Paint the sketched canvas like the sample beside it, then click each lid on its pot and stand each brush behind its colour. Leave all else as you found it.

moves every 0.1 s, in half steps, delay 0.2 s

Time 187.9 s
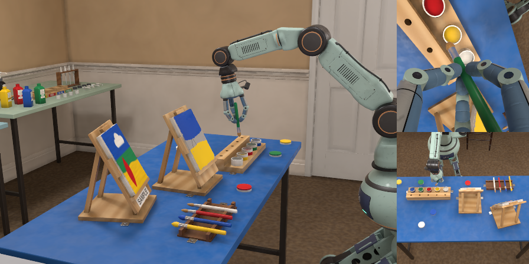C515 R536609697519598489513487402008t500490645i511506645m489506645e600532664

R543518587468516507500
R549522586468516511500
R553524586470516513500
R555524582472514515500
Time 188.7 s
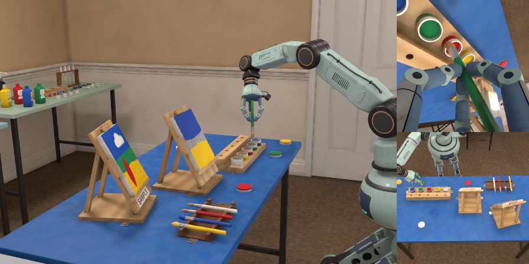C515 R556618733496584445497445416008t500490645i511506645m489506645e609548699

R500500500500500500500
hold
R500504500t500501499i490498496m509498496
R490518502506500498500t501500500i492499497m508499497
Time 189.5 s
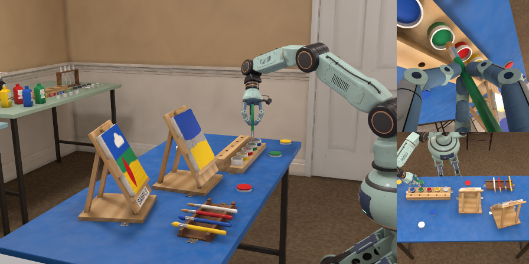C515 R554623735496586449497449414009t500489645i511507645m488506646e608550700

R500516498506500500500t500501499i497498498m504498498
R500510496514500500500i498498499
R500504496524500499500m503498499
R500504496532500499500i497499499m503499499
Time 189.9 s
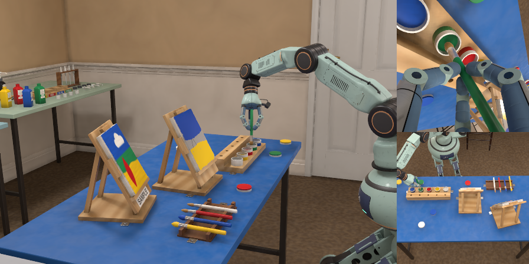C515 R554627735497588452497452412010t500488645i512507645m488507646e607551699

R500504494536500499500t500499500
R500506494536500497500
R500506494534500497500
R498504496528500497500i497500499m502499499
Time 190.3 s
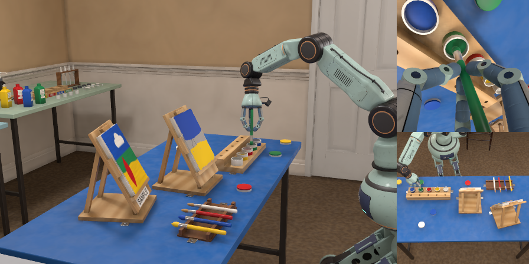C515 R554628735498596473496473404010t500488645i512506646m488506646e608540691

R500502496520500499500t500501500i498500499
R500506498512500500500
R500510498
Ri499499500
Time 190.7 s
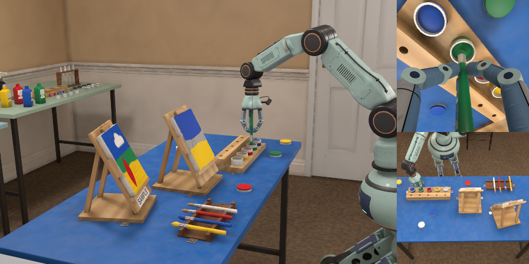C515 R554629734499600491496491400010t500487645i511507645m489506645e609533683

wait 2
Rt500506497i492494495m507495496
Rt500514493i483489488m517490489
Rt500520488i476485481m524486482
R500500500
R500478500m523486482
R498454496500498500500i477485482
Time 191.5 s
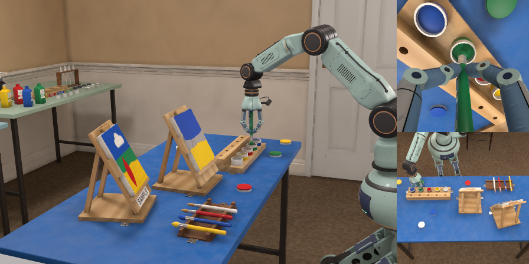C515 R553630734500600493496493400006t500489645i509506645m491505645e609533682

R491446474508492498500
R482452449516486493500
R476458431524482493500
R473464427528478493500
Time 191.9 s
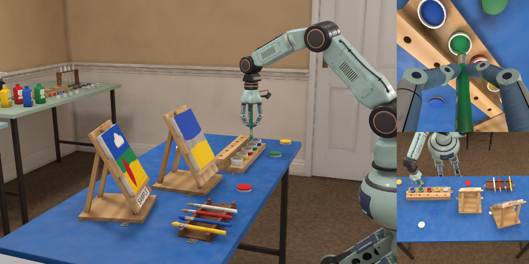C515 R552620729502600498501498400006t500489645i509506645m491505645e611527675

R472468429528478495500
R472470431528478499500
R472470433526476501500
R472472437526474503500
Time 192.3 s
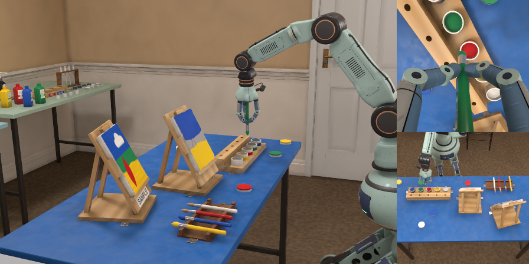C515 R547614716504598517515516403006t500489645i509506645m491505645e613522664

R472474439526474505500
R474476439524474507500i478484482
R476478439522474509500
R476480441520474511500
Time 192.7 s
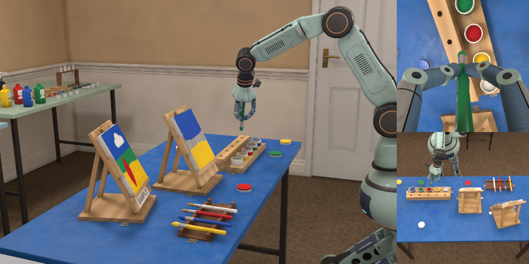C515 R540608703496593537532536412006t500489645i509506645m491505645e617516654

R476480439520472511500
R478482437518470511500
R480484437516470513500
R482486437514470514500m522486483
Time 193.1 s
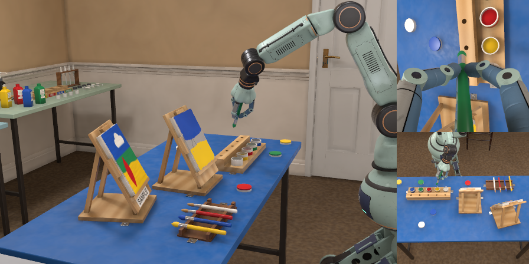C515 R535603690480585549545552427006t500489645i510505645m491505645e623512647

R484488435512468514500
R486488432510468514500
R488488432508468514500
R488490432508468514500
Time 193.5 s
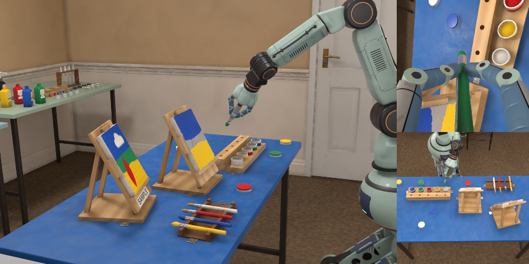C515 R530600676461577551554564445006t500489645i510505645m491505645e630509643

R490490432506466514500
R492490432504466514500
R492488440502468514500
R486488448500470512500
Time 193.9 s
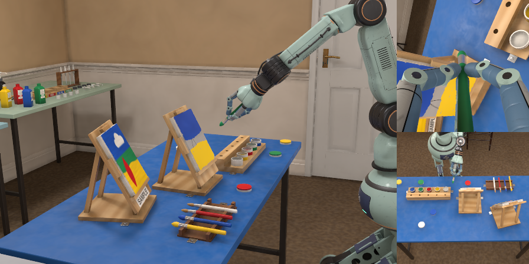C515 R527597661442569543558573463006t500489645i510505645m491505645e636507641

R473500469498476508500
R462514489500484506500
R454522508i478483481m521486483
R454522514
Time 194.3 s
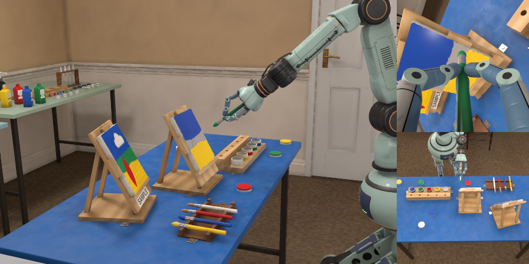C515 R523596652429563531558577475006t500489645i510505645m491505645e638506641

R465518515
R478512511
R490506504
hold
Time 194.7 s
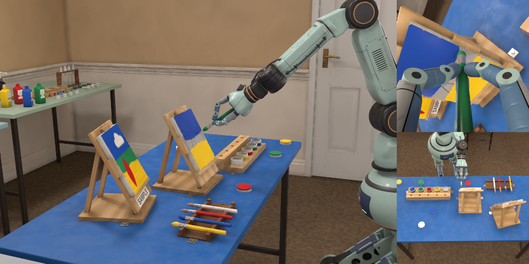C515 R514600654428563530558578476006t500489645i510505645m491505645e628509641

hold
hold
R491500482
R485500463
R480502449
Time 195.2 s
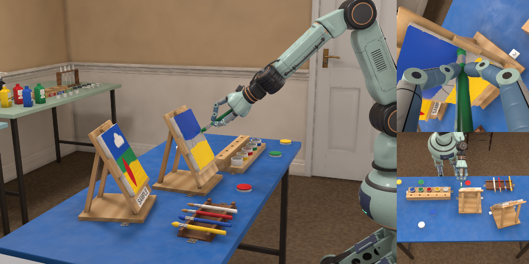C515 R513600654428563530558578476006t500489645i510505645m491505645e628510641

R480502447
R478500445
R478500447
R478500447
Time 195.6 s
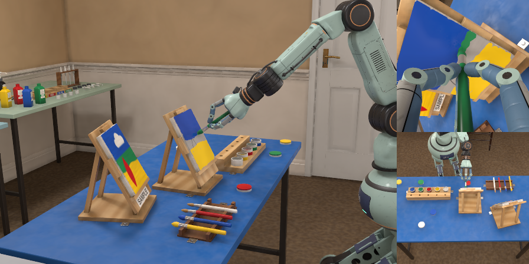C515 R509601643428563531558578476006t500489645i510505645m491505645e623512638

R478502445
R478500445
R478500447
R478498451
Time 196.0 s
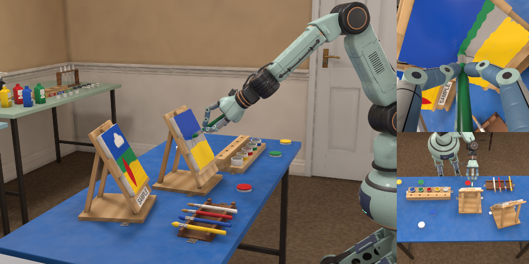C515 R505601633428563531558578476006t500489645i510505645m491505645e619514635

R482498457
R491504472500498502500
R502512488
R510514506
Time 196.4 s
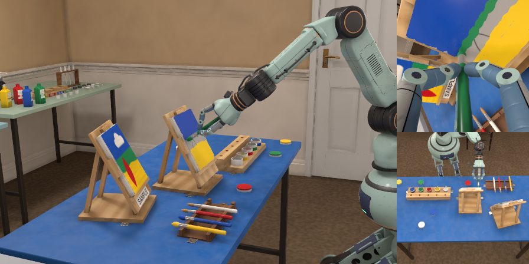C515 R501600622428563531558578476006t500489645i510505645m491505645e615517631

R513512520t501520488i478483481m521486484
R517506537
R520500549
R520500555
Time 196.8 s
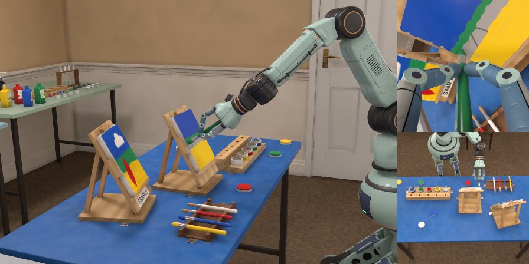C515 R502603622428562530558578477006t500489645i510505645m491505645e615516631

R520500555
R520500555
R520500555
R520500555
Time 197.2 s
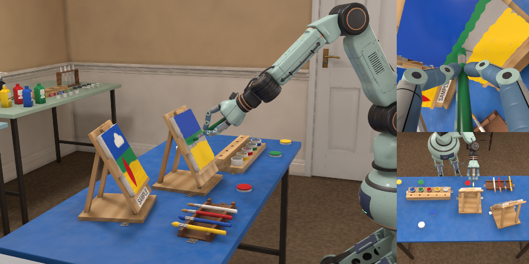C515 R507603633427562530558578477006t500489645i510505645m491505645e620513635

R520500555
R520500555500502498500
R518500551
R515504539
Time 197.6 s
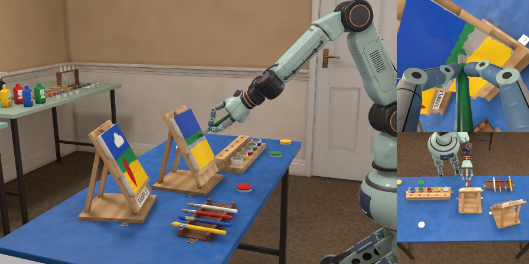C515 R511603645427562530558579477006t500489645i510505645m491505645e625511639

R513508526
R508514504
R501516484
R491512466
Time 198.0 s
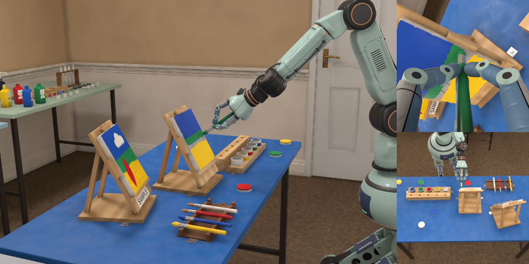C515 R515603654428563530558578476006t500489645i510505645m491505645e627510641

R482504453t501520487m520486484
R476498447
R476498447
R476498445
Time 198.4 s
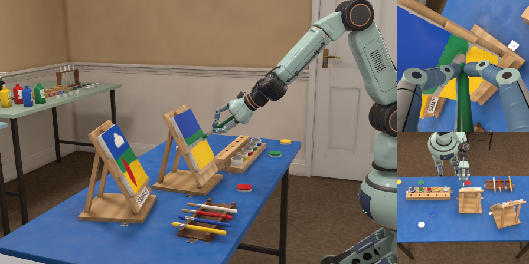C515 R513605646428563531558578476006t500489645i510505645m491504645e624511638

R478500445
R478500445
R478500447
R478498447500498502500
